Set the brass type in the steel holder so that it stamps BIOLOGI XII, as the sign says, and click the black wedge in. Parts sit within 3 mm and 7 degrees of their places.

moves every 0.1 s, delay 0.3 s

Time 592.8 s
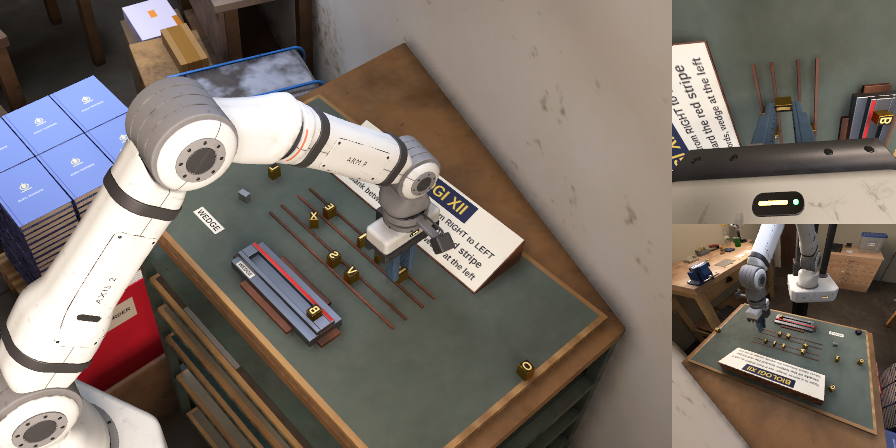C548 R524755453500600500424500435019e461645413

R446498484
R456501487
R468505490
R483508495
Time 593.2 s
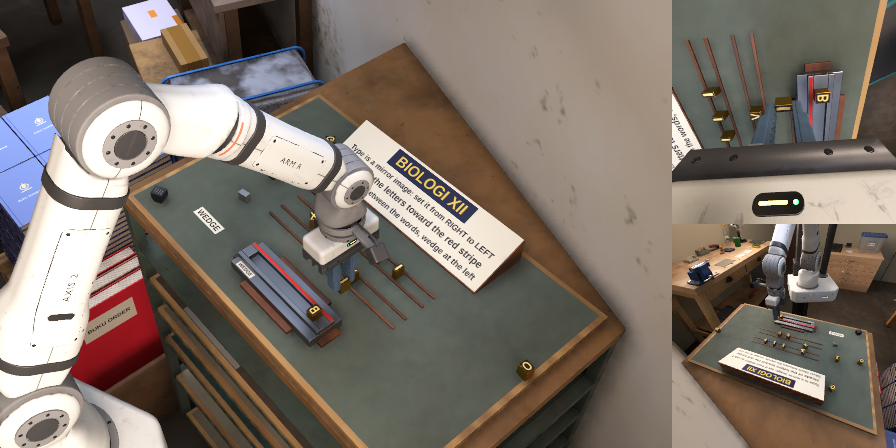C548 R500753446501600500424500435019e445634406

R494507499
R500504500
hold
hold
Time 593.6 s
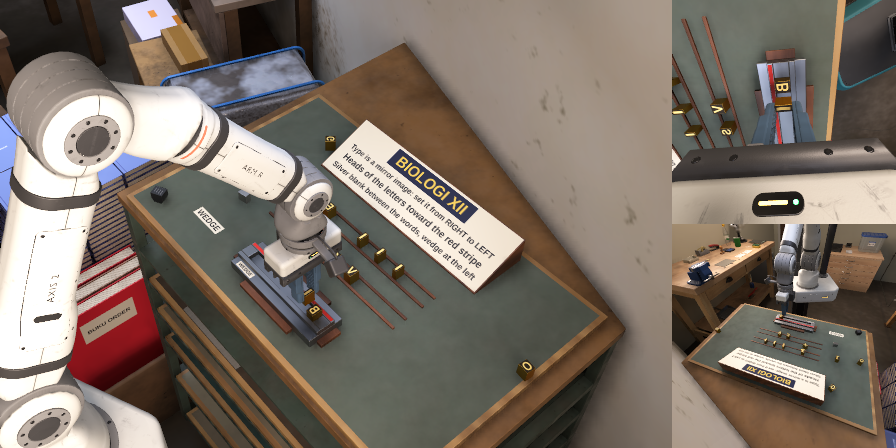C548 R489755442500600500424500435019e437630403

hold
R500503500
R500506500
R500508500
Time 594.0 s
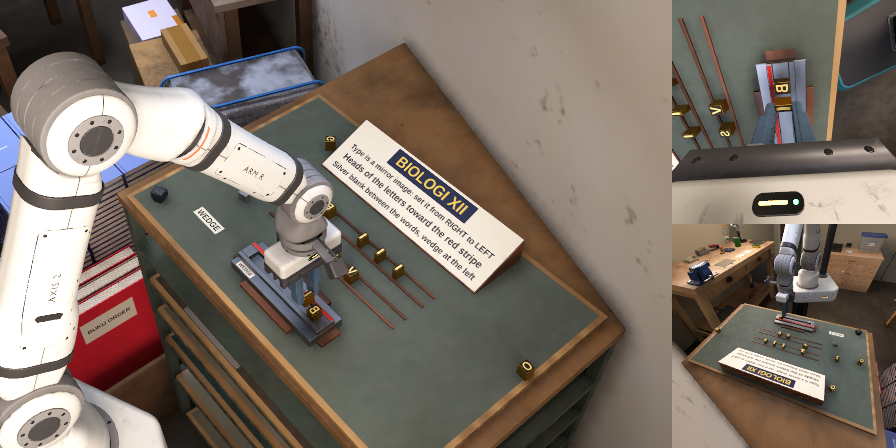C548 R489755442500600500424500435019e438630403

R500508500
R500508499
R500508499
R501507499
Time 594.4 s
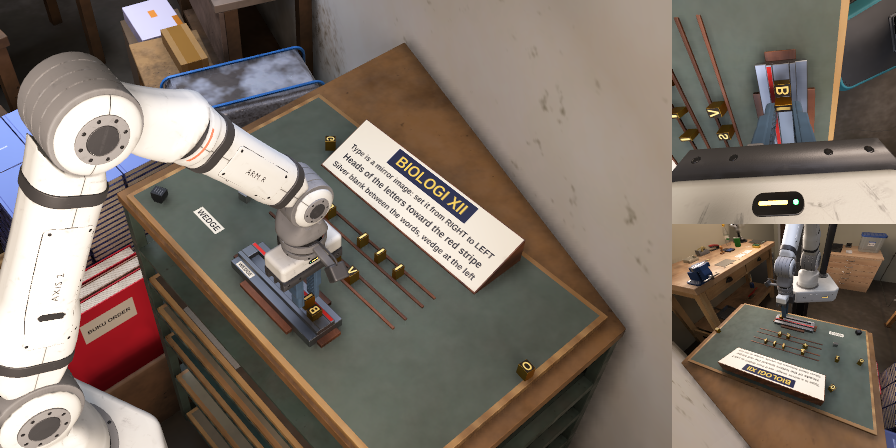C548 R489758442500600500424500435019e439631404

R501506499
R501505499
hold
R500501499
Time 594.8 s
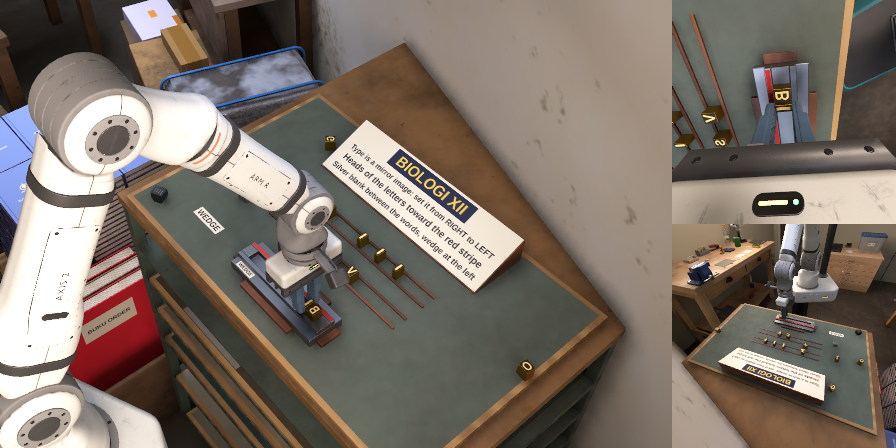C548 R489761442500600500424500435019e441632406

hold
hold
hold
R500501500500500500513
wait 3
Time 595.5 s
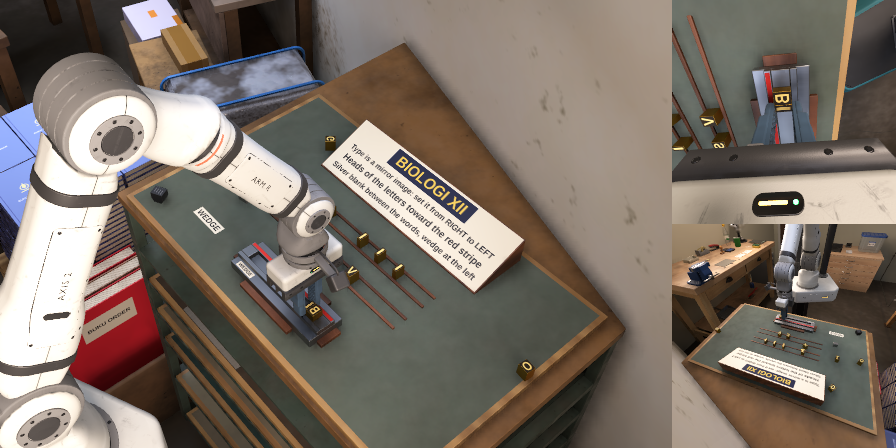C548 R490762442500600500424500435019e442632406

R500496500
R500489500
R497482509500501500500
R490477526
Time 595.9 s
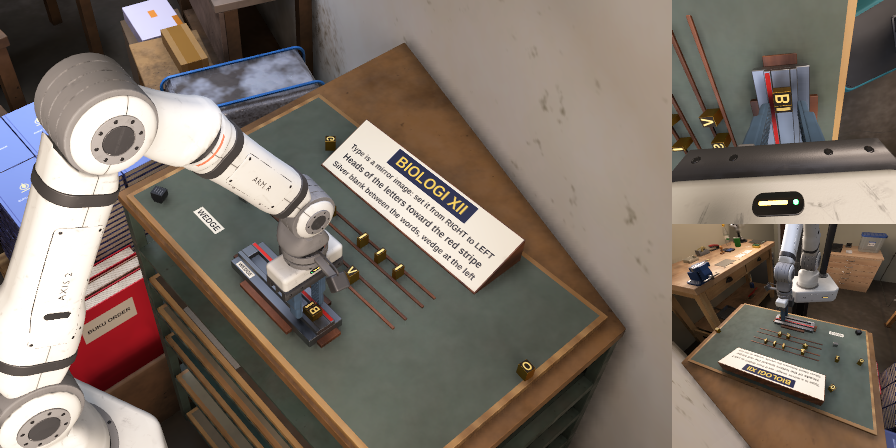C548 R490762442500600500424500435032e442632406

R484480544500503500500
R479490556500506500500
R478499561500509500500
R477502564501509500500
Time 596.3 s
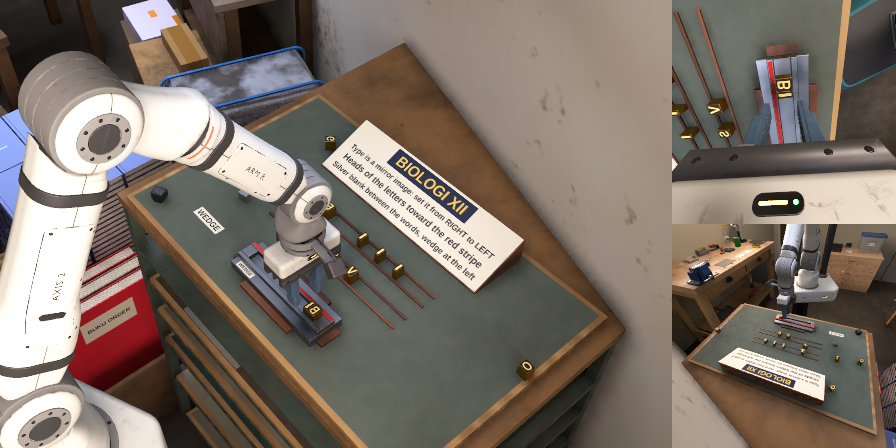C548 R488756446500600500423500436032e438631406

R477501564501509501500
R476501563501509501500
R477501563500510500500
R476502563500510500500
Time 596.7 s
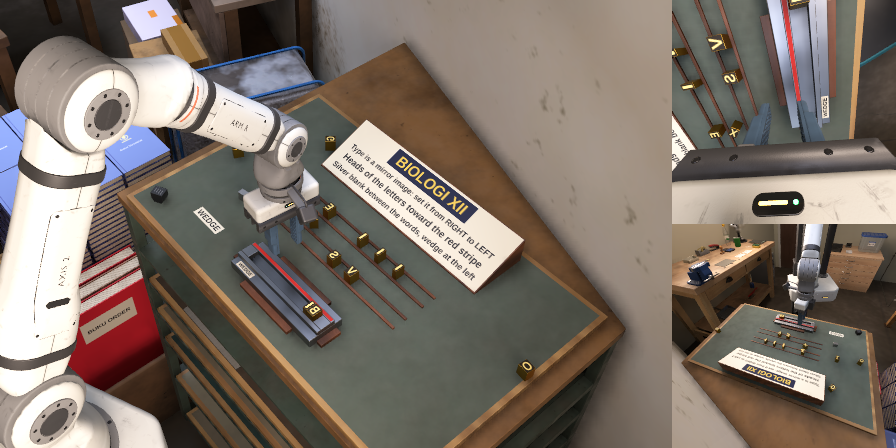C548 R479754469501600499417500444032e435633416

R477501563501509500500
R477501563501509501500
R477501563501509501500
R477502562501509500500
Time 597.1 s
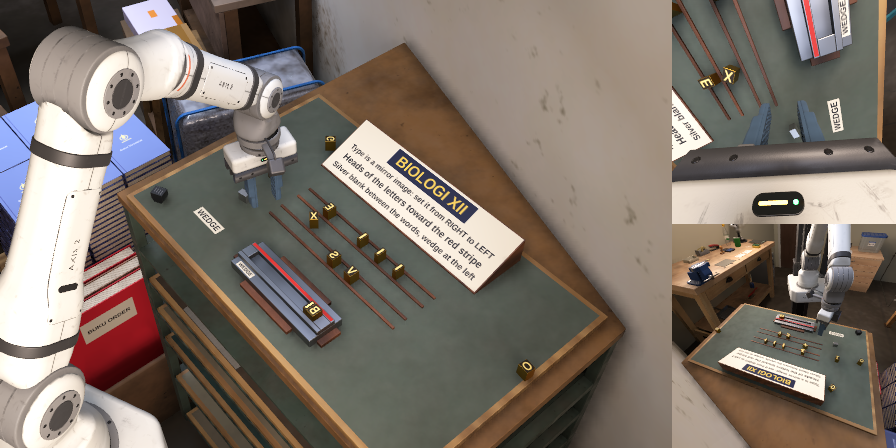C548 R469754495501600499410500456032e434640430

R479504559501508500500
R481508552501505500500
R486512537501503500500
R493512519
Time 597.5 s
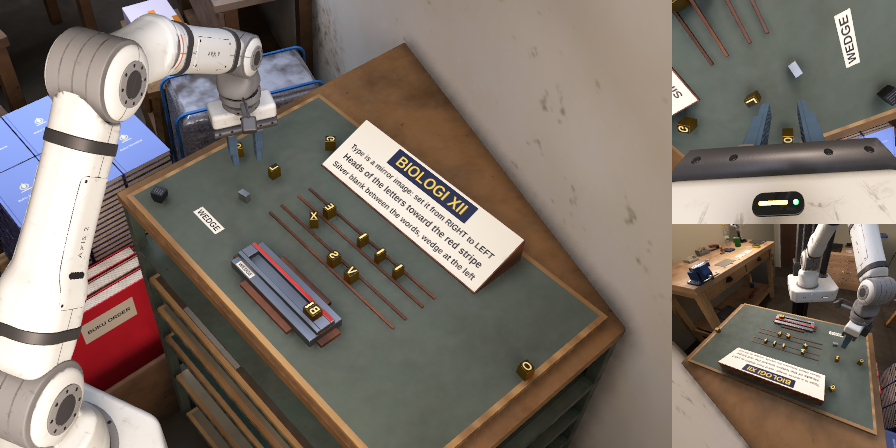C548 R460755520500600499405500467032e431650445

R499508505
hold
R500501499
hold
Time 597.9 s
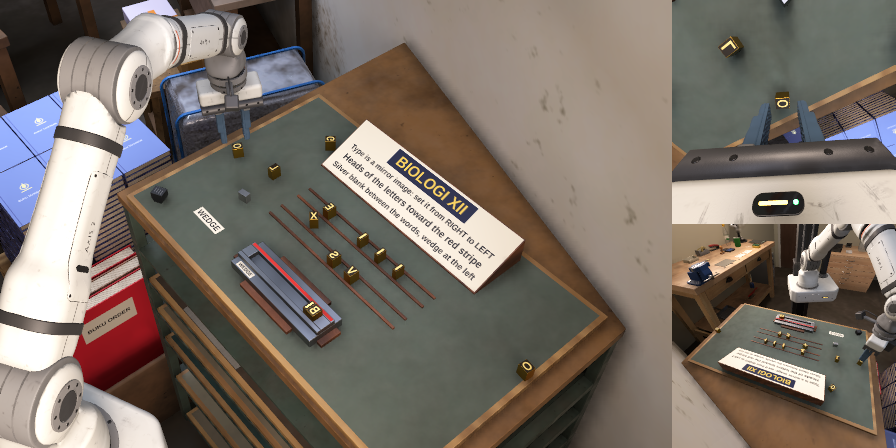C548 R454759536500600500404500473032e429661456

hold
R501504500
R501509500
R501514500
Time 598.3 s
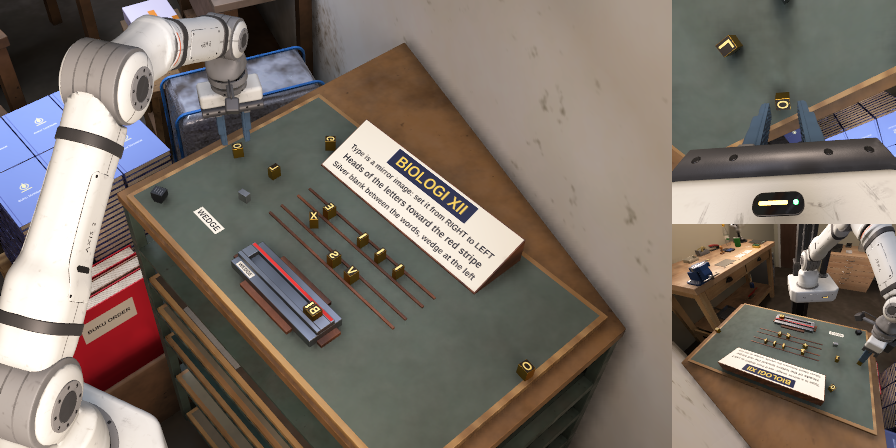C548 R454760536500600500404500473032e429661456

R500515500
R500512499
R500507499
hold
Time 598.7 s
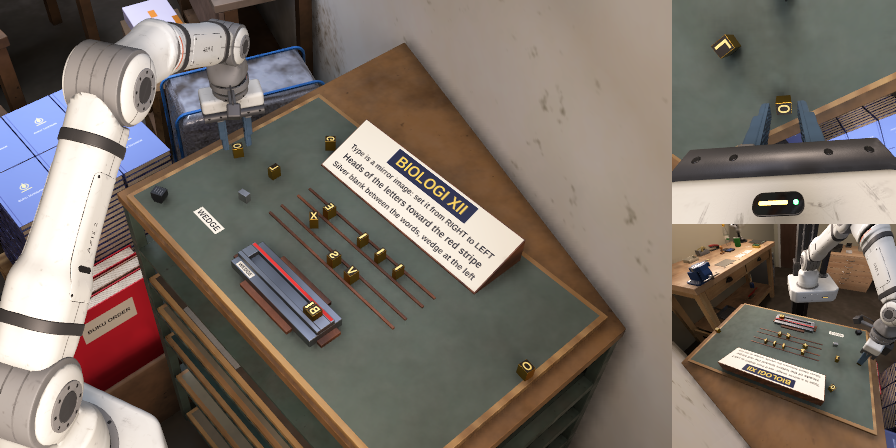C548 R454764536500600500404500473032e430663457

R500501500
hold
hold
R500499500500500500468
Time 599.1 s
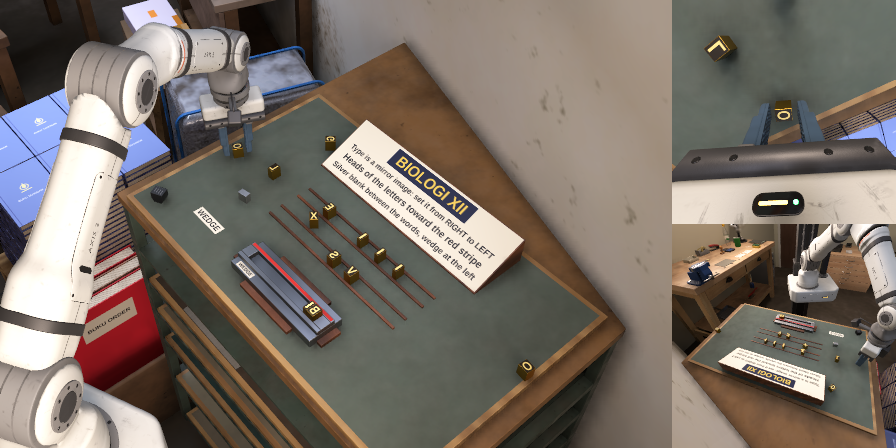C548 R454766536500600500404500473032e430664458

hold
hold
hold
hold
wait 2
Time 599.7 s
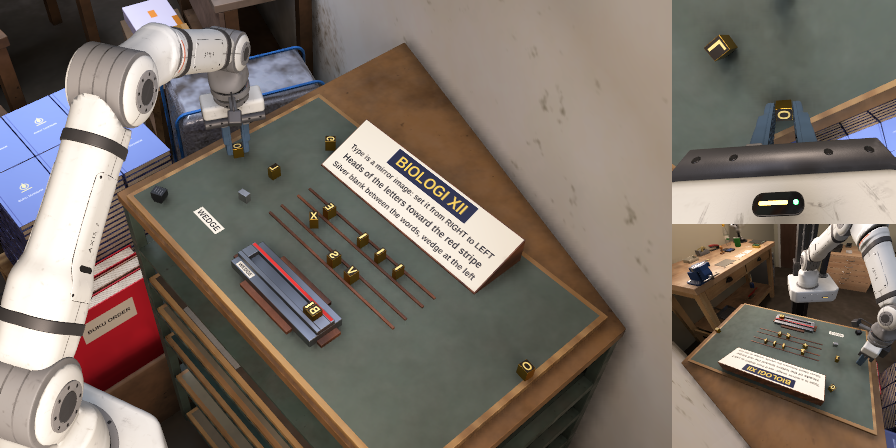C548 R454766536500600500404500473020e430664458

R500494499
R500487497500501500500
R504474488500507500500
R509466476500516500500
R515472460500531500500
R518486448499543501500
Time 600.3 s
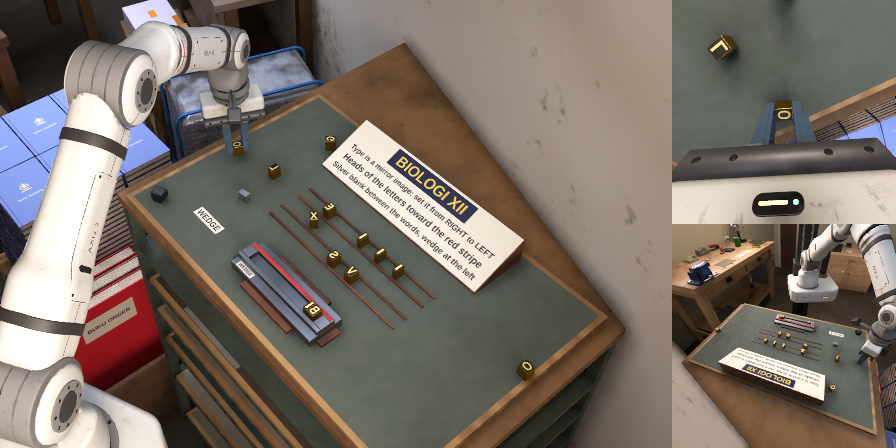C548 R454764536500600500404500473019e430663457

R519496444499550501500
R520498444500552500500
R519497444500553500500
R519497444499553500500
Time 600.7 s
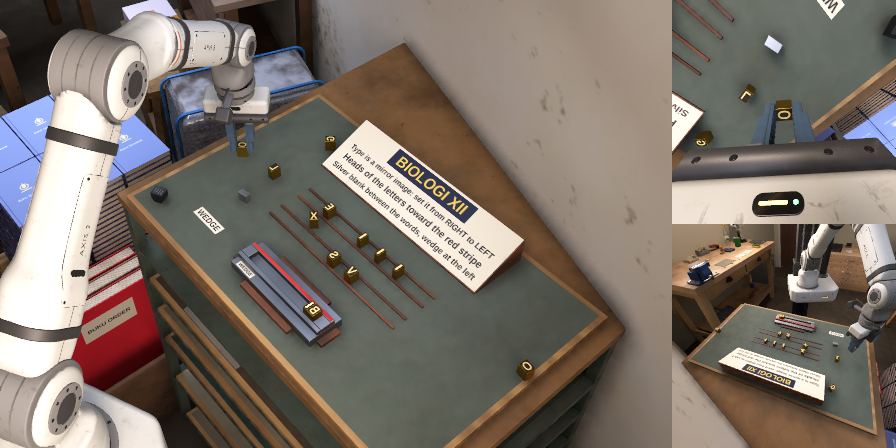C548 R459754522500600500401500512019e431651446

R520497444499553501500
R520498444499552500500
R520498444500552500500
R519498445500552500500
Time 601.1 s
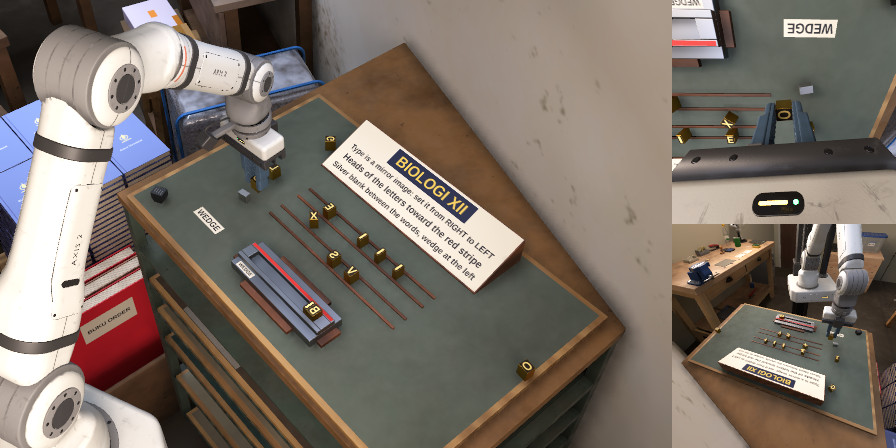C548 R467753499500600501435500576019e433641432

R519497445500553500500
R519497444499552500500
R520498442499550500500
R520499443499545500500
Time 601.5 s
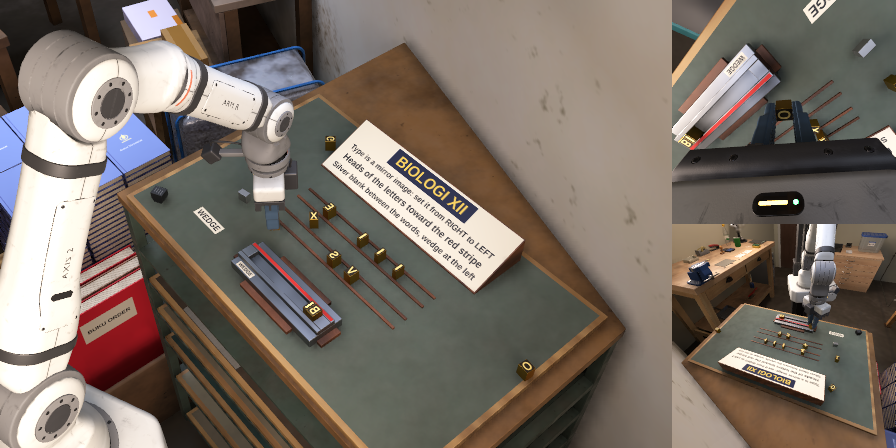C548 R476753476500600501503499600019e434634419

R517502452500531500500
R513506464500516500500
R508508481
R503508493499501500500
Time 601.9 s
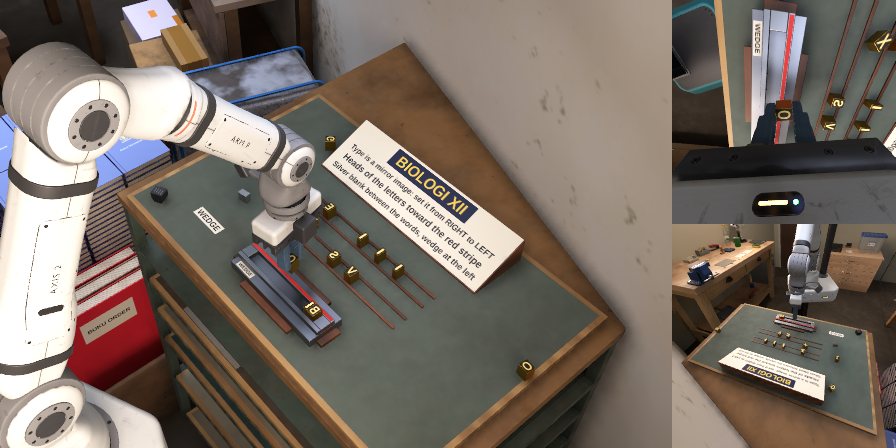C548 R484752453500600500566500575019e435630407

hold
hold
R500499500
hold
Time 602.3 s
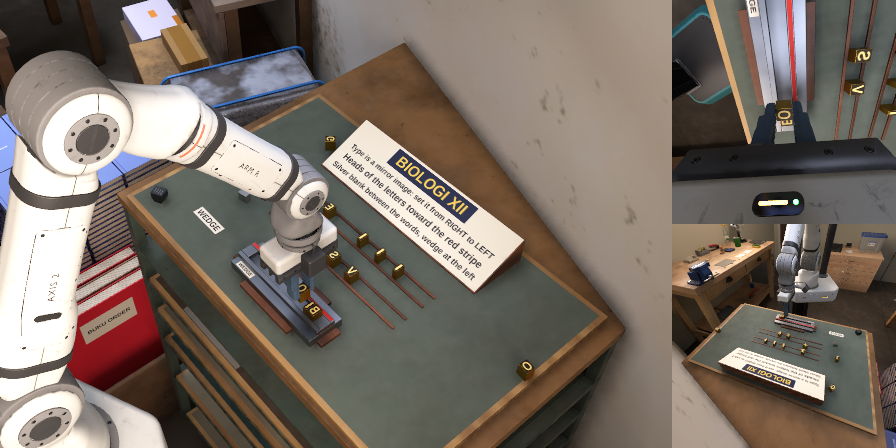C548 R487755444500600500577500564019e437630404

hold
R501503500
R502506500500499500500
R501508500
R500508499
R500508499
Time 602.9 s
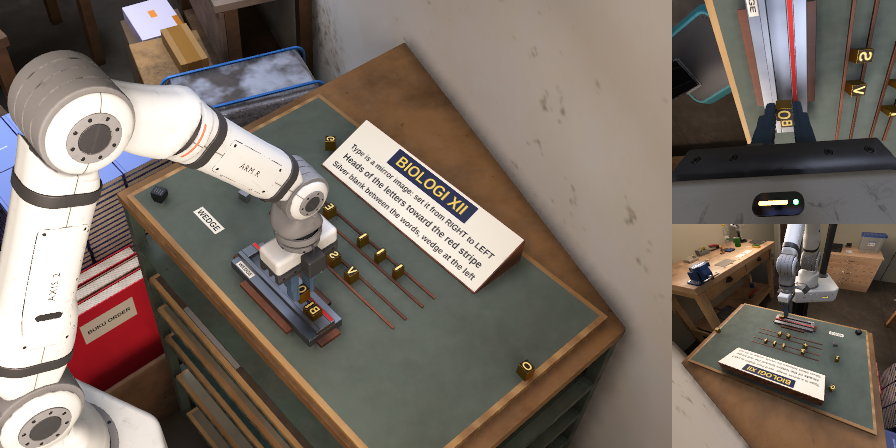C548 R487756444500600500576500564019e437630404

R501508499
R501507499
R500506499
R500504499
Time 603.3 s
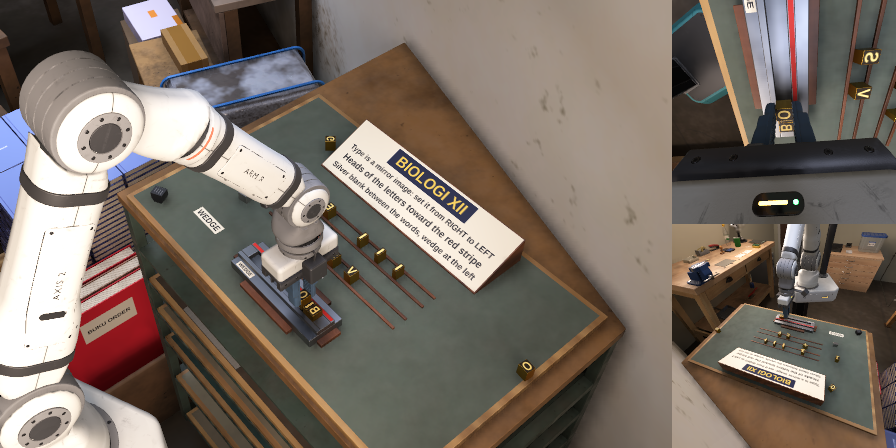C548 R488759443500600500576500565019e439631406

R501503499
hold
hold
hold
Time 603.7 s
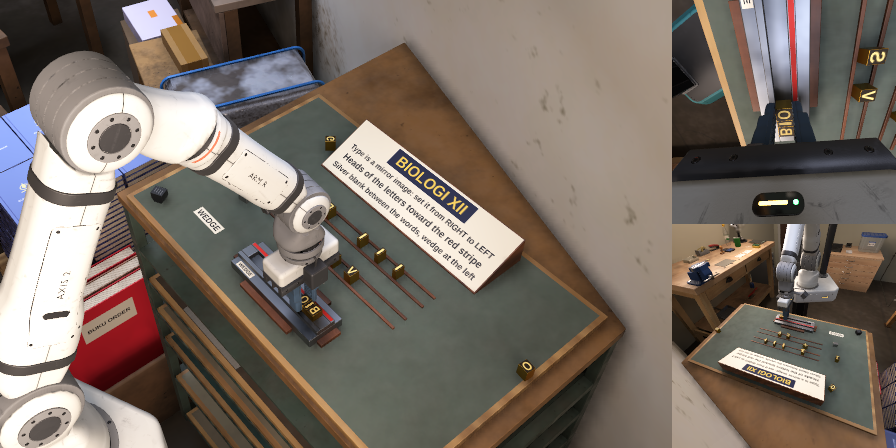C548 R488762443500600500576500565019e441632407

R500501500500500500513
hold
hold
hold
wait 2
